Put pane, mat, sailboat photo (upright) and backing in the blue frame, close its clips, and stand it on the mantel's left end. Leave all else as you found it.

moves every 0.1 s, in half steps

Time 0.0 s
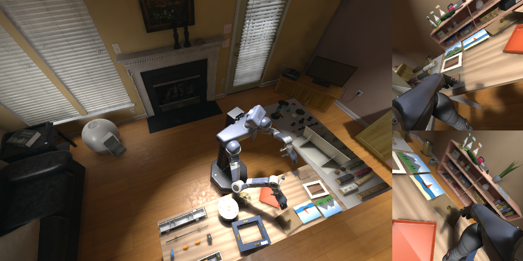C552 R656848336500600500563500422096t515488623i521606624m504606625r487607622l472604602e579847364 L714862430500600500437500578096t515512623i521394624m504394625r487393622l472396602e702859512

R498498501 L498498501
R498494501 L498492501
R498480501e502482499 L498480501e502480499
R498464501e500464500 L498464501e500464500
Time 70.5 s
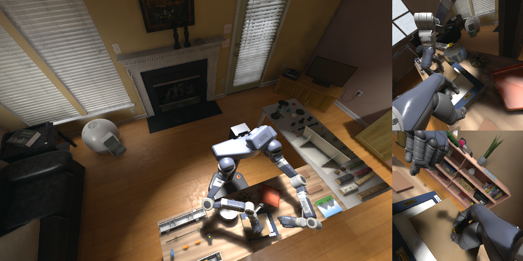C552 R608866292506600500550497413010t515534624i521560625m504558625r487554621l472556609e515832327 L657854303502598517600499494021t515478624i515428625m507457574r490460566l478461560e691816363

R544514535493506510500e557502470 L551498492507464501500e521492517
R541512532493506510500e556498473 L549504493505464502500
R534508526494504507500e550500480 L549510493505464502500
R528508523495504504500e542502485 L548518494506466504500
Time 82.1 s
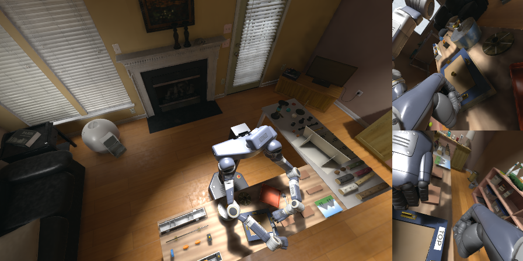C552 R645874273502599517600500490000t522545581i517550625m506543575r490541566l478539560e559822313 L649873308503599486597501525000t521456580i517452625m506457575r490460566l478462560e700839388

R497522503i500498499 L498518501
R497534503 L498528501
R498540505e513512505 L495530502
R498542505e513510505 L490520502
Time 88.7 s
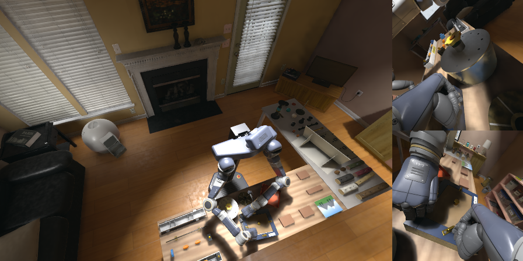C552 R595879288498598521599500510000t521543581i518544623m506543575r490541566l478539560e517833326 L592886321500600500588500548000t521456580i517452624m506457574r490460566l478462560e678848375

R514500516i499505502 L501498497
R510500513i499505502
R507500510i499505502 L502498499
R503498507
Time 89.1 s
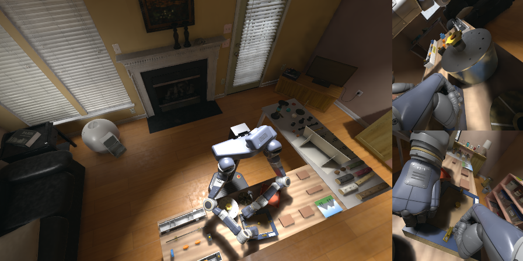C552 R597880290498598521599500510000t521544580i517548624m506543575r490541566l478539560e518834327 L592886320500600500588500548000t521456580i517452624m506457574r490460566l478462560e678847375

R501500508e496496500 L502500499
R500500511 L502500495
R498500516 L503498492
R498500521 L506498489500498500500
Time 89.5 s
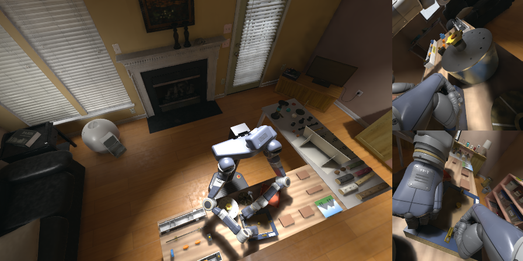C552 R597880291498598520600500510000t521544580i517549625m506543575r490541566l478539560e516834327 L592886319500600500588500547000t521456580i518455624m506457574r490460566l478462560e678847374

R499502522 L508498483i499497501
R500502524 L510496482i499495502
R499502522i500499500 L510496482
R500504520 L510496482i499493503
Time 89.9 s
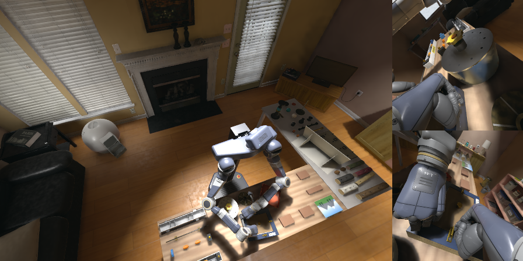C552 R597879292499598519600500509000t521544580i516553626m506543575r490541566l478539560e515834328 L591886319500600501588499547000t521456580i518458622m506457574r490460566l478462560e677847374

Li498492503
hold
Li498490504
R502504519i501496499 Li498489504
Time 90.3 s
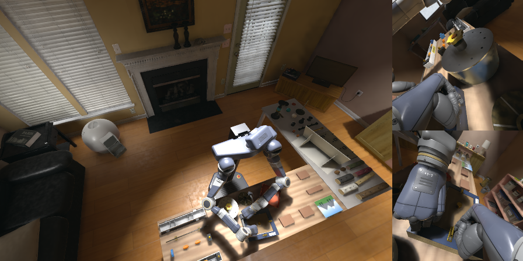C552 R597879292499598519600499509000t521544580i516554626m506543575r490541566l478539560e515834328 L591886319500600501588500547000t521456580i518458622m506457574r490460566l478462560e677847374

R502504510i501495499 L508496494i498489504
R504500500i501494498 L506492504i498489504
R506486493i501493498 L504472514i498488504e509490496
R506472489500502500500 L500452520i498490503
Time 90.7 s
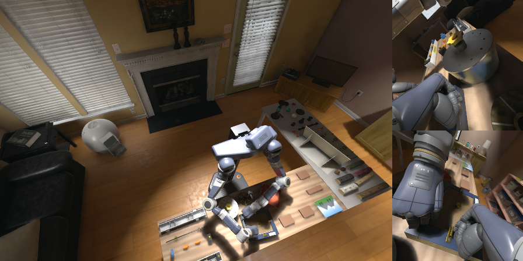C552 R598878291498598521599500510000t521544580i517549625m506543575r490541566l478539560e517833326 L592884320500600500588500548000t521456580i517448626m506457574r490460566l478462560e678846374

R504472500502514499500i501496499 L511448519502492504500i499497501
R506484517504526498500i500499500 L527454512502482505500i501505499
R508494527504534498500i500501500e471516528 L546474504504474509500i501508498
R510498533505536496500i500502501e471518533 L557492500505468511500
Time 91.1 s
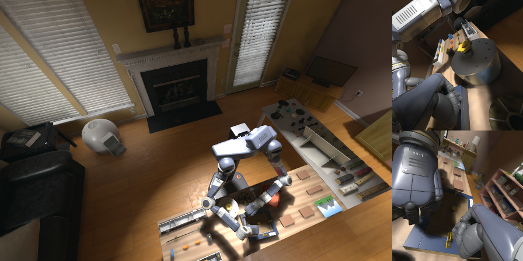C552 R599875293503597523600499493000t521544580i518546624m506543575r490541566l478539560e513835330 L597875322496600501581503558000t521456580i517449625m506457574r490460566l478462560e682847378

R510498533505536496500i500502501 L563502498507464510500
R510498533505536498500 L563502498507464510500
R509500533505536498500 L562502501505464511500
R509502533504536498500 L562502501505464511500e510522557
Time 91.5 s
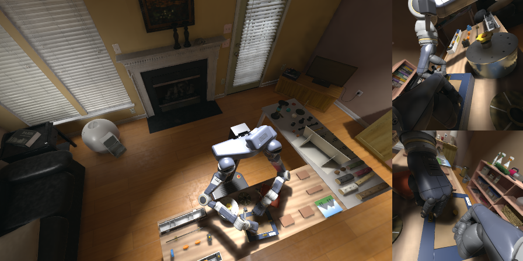C552 R601875300512596525594497466000t521544580i518547624m506543575r490541566l478539560e508840338 L611875322486599503562506578000t521456580i517452625m506457574r490460566l478462560e686853391

R509500533504538498500 L561502499505466511500
R509500533505538496500 L561502499505466511500
R509500533505536496500 L561502499507464510500
R509500535505536498500 L561502499506464508500
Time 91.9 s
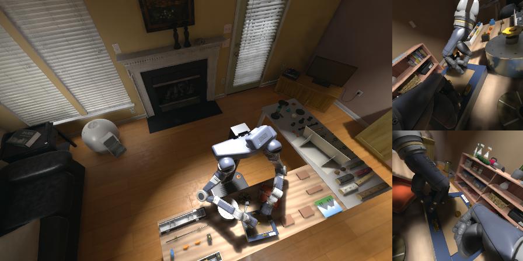C552 R603875307521595523581496441000t521544580i518548624m506543575r490541566l478539560e505846347 L624876321477597502538507592000t521456580i517452625m506457574r490460566l478462560e686858403

R509500535505536498500e503526536 L561502499504464509500
R509500533505536498500 L562502501505464511500
R509500533505536498500 L562502501505464511500
R509500533505536498500 L561502499505466511500
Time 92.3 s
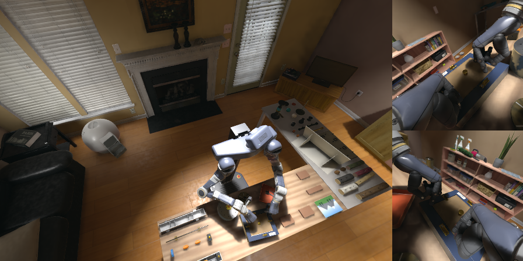C552 R606875314529593520562498421000t521544580i518548624m506543575r490541566l478539560e507852357 L637876320469595499511505599000t521456580i517452625m506457574r490460566l478462560e682863413

R509500533505536498500 L559500500507466510500e489508525
R509502533504536498500 L559502500507466510500e491506519
R506502528504528498500 L548502500504472509500e490508516
R504498518502520499500 L534500502502480505500e492506510
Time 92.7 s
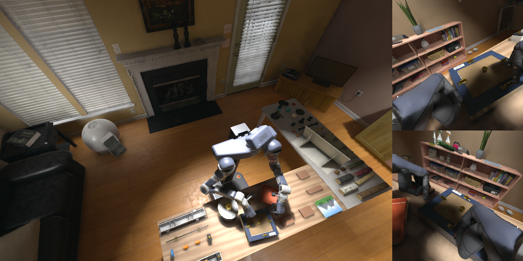C552 R608875320536592515540500408000t521544580i518548624m506543575r490541566l478539560e512860366 L649877320462592494486501599000t521456580i517452625m506457574r490460566l478462560e679865418

R501498508502510499500 L516498502501488502500
R500500504
R499500503500500500500 L498500501
hold
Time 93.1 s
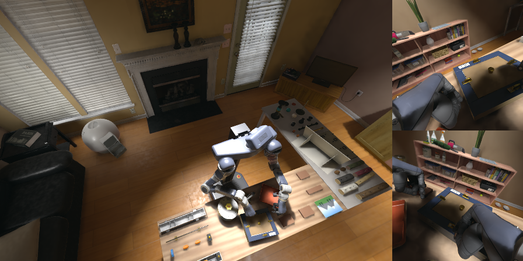C552 R608875321537592514535500406000t521544580i518548624m506543575r490541566l478539560e514861368 L651876320461592492481500598000t521456580i517452625m506457574r490460566l478462560e678865419

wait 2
R498500501
hold
L498498501
hold
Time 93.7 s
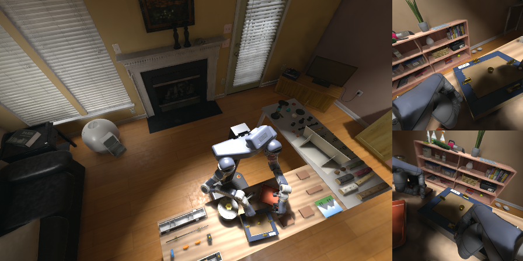C552 R608875321537592514535500406000t521544580i518548624m506543575r490541566l478539560e514861368 L651876320462592493481500598000t521456580i517452625m506457574r490460566l478462560e678865419

hold
hold
R499506503 L497506503
R498514501500498500500 L497514503
R497518497 L495526504500498500500
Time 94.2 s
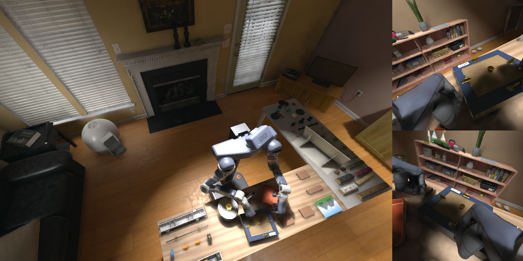C552 R608877321537592514536500407000t521544580i518548624m506543575r490541566l478539560e513860368 L651879320462592492481500598000t521456580i517452625m506457574r490460566l478462560e676866419

R498518495500498500500 L494534505
R499514492500498500500 L494534505500498500500
R501504487 L494530505
R501500482 L495518502500498500500
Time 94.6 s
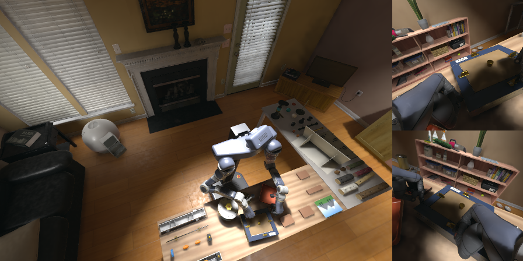C552 R608880318536592515537500407000t521544580i518546624m506543575r490541566l478539560e512860368 L649886321462592492480500598000t521456580i517452625m506457574r490460566l478462560e669868423

R504500480 L496504502
R508500483i499502501 L496500500
R510500484 L494500501
R511500486i499503501
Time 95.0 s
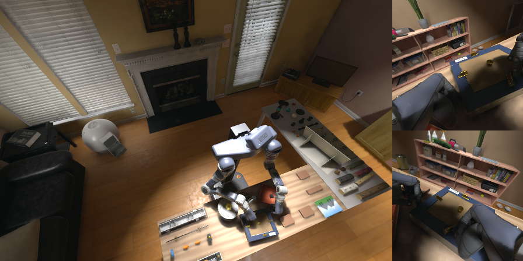C552 R610880314536592515537500407000t521544580i517546624m506543575r490541566l478539560e515861365 L649886320462592492479500598000t521456580i517452625m506457574r490460566l478462560e668869423

R511500491 L495498502
R508498494i499503501 L494498501
R506498495
R506500499 L494498501i500501500
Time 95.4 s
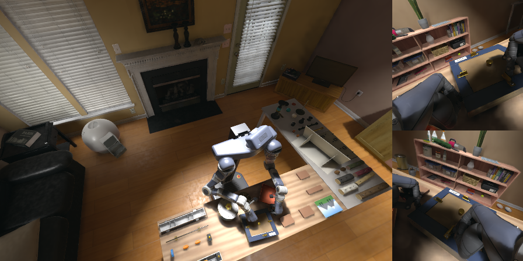C552 R611880312536592515537500407000t521544580i517547624m506543575r490541566l478539560e517861363 L648886320462592492479500598000t521456580i517451625m506457574r490460566l478462560e668869423

R507500501i499503501 L492500501
R511500504 L489500500
R516500506 L485500500
R522500510i499505502 L480500500
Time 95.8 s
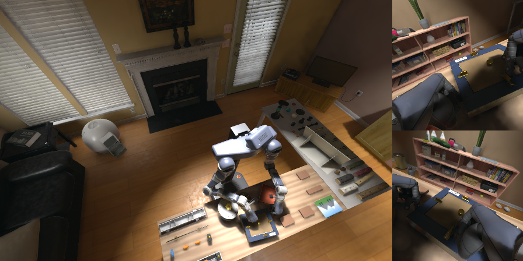C552 R612880312535592514536500407000t521544580i518545623m506543575r490541566l478539560e518861362 L648886320463592492478500598000t521456580i517452625m506457574r490460566l478462560e668869422

R525500513i499506502 L474500501
R526500514i498508502 L471500500
R524500515 L467500500i500502499
hold
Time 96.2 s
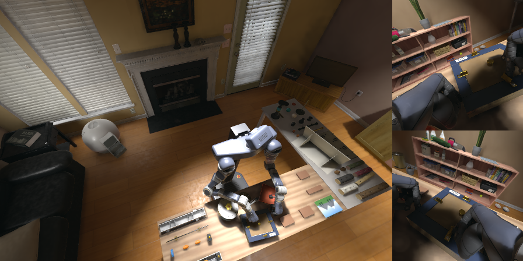C552 R613880312535593513536500407000t521544580i518544623m506543575r490541566l478539560e519862362 L648886320464593491477500597000t521456580i517451625m506457574r490460566l478462560e668869422

Ri498507502 Li501503499
Ri498508502 Li500501500
hold
L470500502i501504499
R516498515i498509503 L477500504i501505498
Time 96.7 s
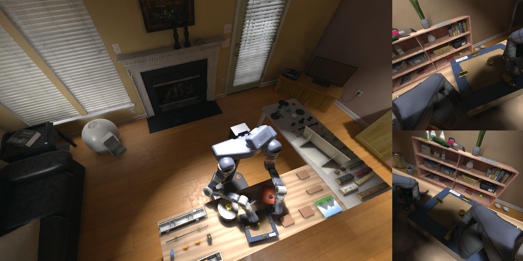C552 R613880311535593513536500407000t521543580i518545623m506543575r490541566l478539560e519862362 L648886320464593491477500597000t521456580i517449625m506457574r490460566l478462560e668869422

R508496514 L485498505i501506498e505498502
R500490511i498509503 L496486506
R491482504i498509502 L505468506i501506498
R480478489499500498500 L505448498i501506498
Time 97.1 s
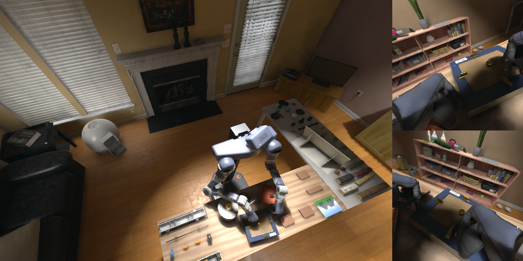C552 R612878312536592515537500407000t521544580i516553626m506543575r490541566l478539560e518861362 L649883320462592492479500598000t521456580i517453624m506457574r490460566l478462560e671868422

R470478472500504500500i500501500 L501442482499500498500
R462486456500506500500i501495499 L482462451501500497500i500499500
R458496442500508500500i501493499 L466488425501500497500i500497501
R454500433500510500500e479482483 L459498413500500496500
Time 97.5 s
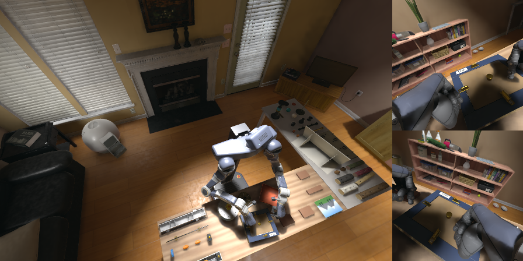C552 R604875303537592513533500406000t521544580i517551625m506543575r490541566l478539560e515859360 L646875310463593493479499598000t521456580i518454624m506457574r490460566l478462560e683861407

R452502432500508500500e478480481 L456500412
R450502433500510500500e482482484 L456498412498500496500
R450502433500510500500e485482482 L459498413498500496500
R455502435498510501500e487482482 L459500413498498496500
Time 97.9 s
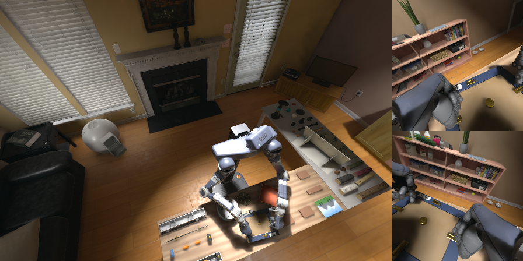C552 R594876287538592511526501404000t521544580i517547624m506543575r490541566l478539560e510855356 L636875291466594493480499598000t521456580i518452624m506457574r490460566l478462560e684852386

R459502439498508501500 L462502416500498496500
R468500453500506500500 L470500434
R477500469500506500500 L482500455
R490498487 L494500481
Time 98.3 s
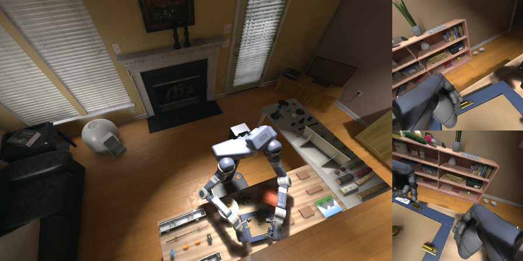C552 R586876276538592509521501402000t521544580i517547624m506543575r490541566l478539560e509852352 L629875276468595494479499598000t521456580i518452624m506457574r490460566l478462560e679844372

R497498499 L501500497497500499500
L503500503
hold
hold
hold
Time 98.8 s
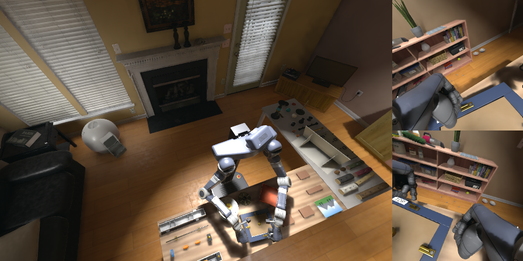C552 R586876276538592509521500402000t521544580i517547624m506543575r490541566l478539560e509852352 L629875275468595493479500598000t521456580i518452624m506457574r490460566l478462560e678844372

hold
L502500504
L503500503
hold
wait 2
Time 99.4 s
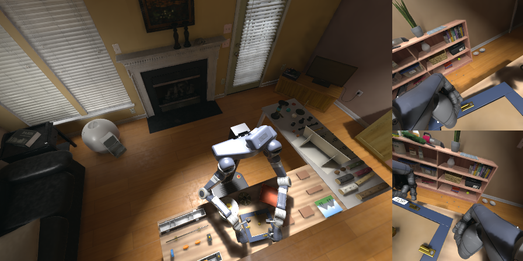C552 R586876276538592509521500402000t521544580i517547624m506543575r490541566l478539560e509852352 L629875275468595493479500598000t521456580i518452624m506457574r490460566l478462560e678844372

R501506502 L502506504
R503514501 L503512503
R504526500 L503518503e503502501
R506534499 L501518506500498500500
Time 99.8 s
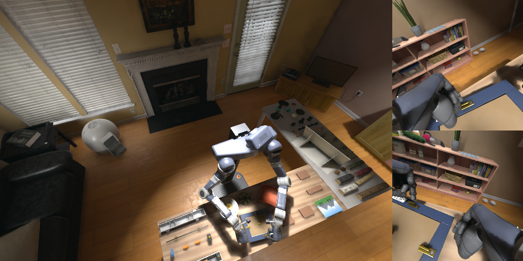C552 R587881275538592509521501402000t521544580i517547624m506543575r490541566l478539560e510853353 L630879275468595493479500598000t521456580i518452624m506457574r490460566l478462560e679845373

R506534499 L501510513
R507528501 L499504518
R505516502 L498500521
R505504502 L496500524
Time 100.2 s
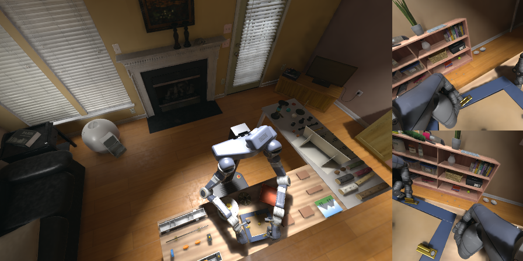C552 R588886275538592509521501402000t521544580i517547624m506543575r490541566l478539560e512855355 L629880279468595493478500598000t521456580i518451625m506457574r490460566l478462560e679847375

R503498503 L493500523i499501500
R503498503 L489500520
R504498505 L489500518i500503499
R506498504 L489500514i500503499
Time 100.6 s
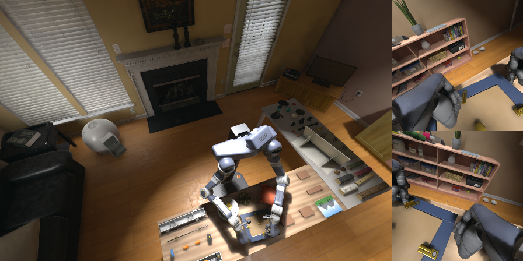C552 R589886275538592508521500402000t521544580i517547624m506543575r490541566l478539560e512855355 L627880282468595493478500598000t521456580i517452625m506457574r490460566l478462560e679849377

L492498510
R503498503499498498500 L493500508
R504498505e496494495 L494500505
R506498504i500502501 L493500503
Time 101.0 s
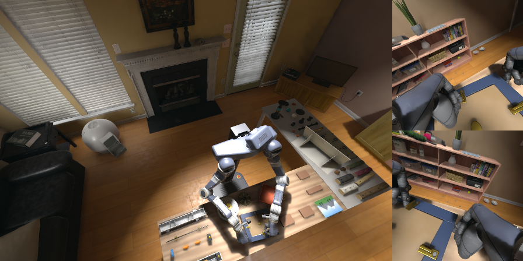C552 R589886275538592509522500402000t521544580i517547624m506543575r490541566l478539560e512855354 L626880283468595493478500598000t521456580i517452625m506457574r490460566l478462560e678849378

R511498504 L490500502
R513498505500500500500 L486500502
R519498507i500502501 L480500500
R521498508 L476502500
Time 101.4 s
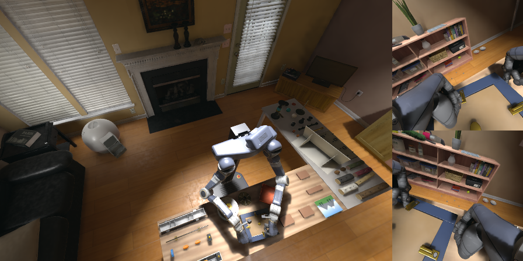C552 R589886275537593508521500402000t521544580i517547624m506543575r490541566l478539560e512854354 L625880283470595493477500597000t521456580i517453624m506457574r490460566l478462560e678849377

R524498509i500503501 L473502499
R526500510 L471502500
hold
hold
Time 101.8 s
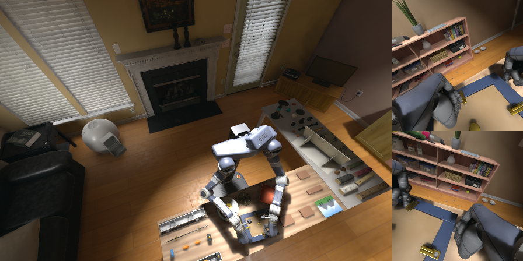C552 R589886275537593507520500402000t521544580i517548625m506543575r490541566l478539560e512854353 L625880282470595493477500597000t521456580i517453624m506457574r490460566l478462560e677849376

hold
Li500499500
hold
R523500512 L483500506
R520500511 L490498507
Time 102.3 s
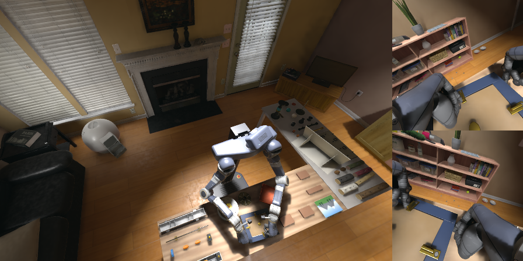C552 R589886275537593508520500402000t521544580i517549625m506543575r490541566l478539560e512855353 L625880283470595493477500597000t521456580i517453624m506457574r490460566l478462560e677849376

R517500508i500501500 L500488509i500499500
R510500508 L511478510e517494503
R503500507 L533472514e525494513
R496498506i500503501 L557478518
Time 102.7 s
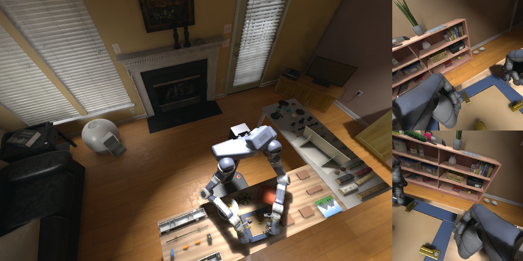C552 R590886275538592509521500402000t521544580i517547624m506543575r490541566l478539560e512855353 L630876285469595493478500598000t521456580i518454624m506457574r490460566l478462560e681849378

R493500503499500503500 L577494524499500503500i500499500
R491500504i499502501 L588504528
R490502507500500504500i499500500 L592508529i500499500
R488504508498500505500i500499500 L586508529i500499500e527508549
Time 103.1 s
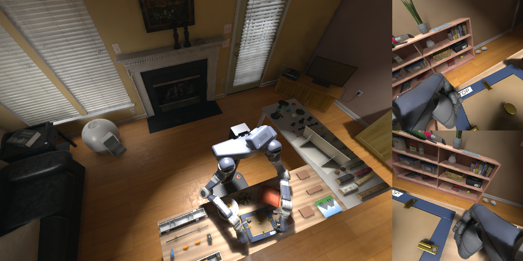C552 R588887276536593508521500402000t521544580i517549625m506543575r490541566l478539560e512855355 L649877290467594492478500598000t521456580i518455624m506457574r490460566l478462560e686852389

R484506509498500505500 L568506524501500502500e523502536
R484506509 L545504517
R490504507499500503500 L523502507i500499500
L508500503i499497501
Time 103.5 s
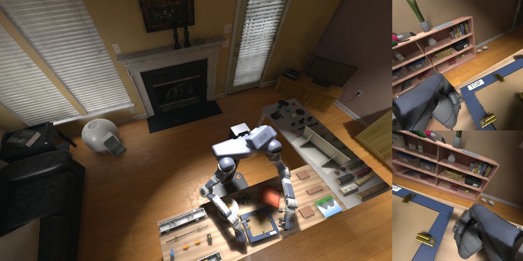C552 R586888277533594507521500402000t521544580i517548625m506543575r490541566l478539560e511855357 L657878293466594493478500598000t521456580i518455623m506457574r490460566l478462560e689853395

hold
Li500498501
Li500498501
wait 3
L498498501
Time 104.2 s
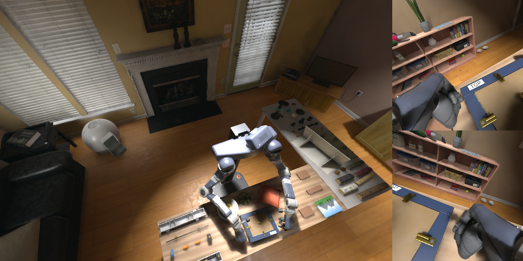C552 R586888277533594507521500402000t521544580i517548625m506543575r490541566l478539560e511855357 L657878293467594493478500598000t521456580i518453624m506457574r490460566l478462560e690853396

hold
L498498501
hold
hold
hold
